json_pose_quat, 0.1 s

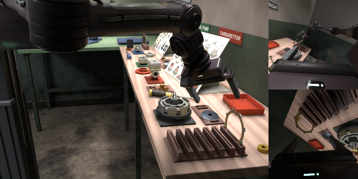R 607 -283 111, 54 15 -83, -69 63 -34, 110. L 344 85 271, 27 -96 -7, -93 -28 25, 110. Base. Camera 284 -906 388, 12 93 -36, 99 -13 -1
{"right": {"position": [0.607, -0.283, 0.111], "rotation": [0.289, -0.425, 0.856, -0.057], "gripper": 0.110}, "left": {"position": [0.344, 0.085, 0.271], "rotation": [0.479, 0.634, -0.364, 0.486], "gripper": 0.110}, "base": [0.000, 0.000, 0.000]}

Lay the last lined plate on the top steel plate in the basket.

{"right": {"position": [0.617, -0.302, 0.109], "rotation": [0.268, -0.251, 0.930, -0.029]}, "left": {"rotation": [0.480, 0.634, -0.364, 0.486]}}
